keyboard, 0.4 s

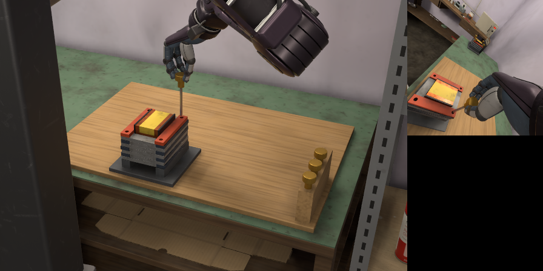R -44 493 1075, -1 100 -1, -79 0 61, 17, tips 13 23 105, 18 52 105, 4 53 106, -10 47 103, -24 48 92. Base. Camera 700, 1 51 86, 100 -1 0

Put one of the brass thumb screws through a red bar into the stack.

> d1 f5 w3 x15
